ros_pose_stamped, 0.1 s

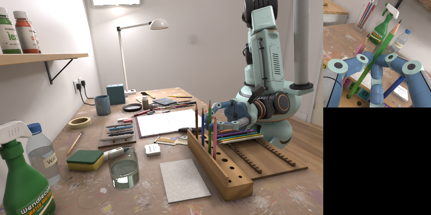R 473 498 135, 96 27 -1, 27 -96 1, 4, tips 0 -15 149, 7 3 146, -6 3 146. Base. Camera 669 903 328, -16 -94 -30, -98 19 -7
pose: {position: {x: 0.4732, y: 0.4984, z: 0.1353}, orientation: {x: -0.704, y: -0.101, z: -0.697, w: 0.093}}
gripper: {position: 0.0035}
thumb: {thumb_x: 0.0000, thumb_y: -0.0149, thumb_z: 0.1491}
index: {index_x: 0.0065, index_y: 0.0032, index_z: 0.1458}
middle: {middle_x: -0.0063, middle_y: 0.0031, middle_z: 0.1461}
base: {forward: 0.0000, left: 0.0000, turn_left: 0.000}

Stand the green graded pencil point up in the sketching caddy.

pose: {position: {x: 0.4732, y: 0.4984, z: 0.1313}, orientation: {x: -0.704, y: -0.101, z: -0.697, w: 0.093}}
gripper: {position: 0.0000}
thumb: {thumb_x: 0.0000, thumb_y: -0.0042, thumb_z: 0.1446}
index: {index_x: 0.0006, index_y: -0.0041, index_z: 0.1412}
middle: {middle_x: -0.0005, middle_y: -0.0055, middle_z: 0.1412}
base: {forward: 0.0001, left: 0.0000, turn_left: 0.000}
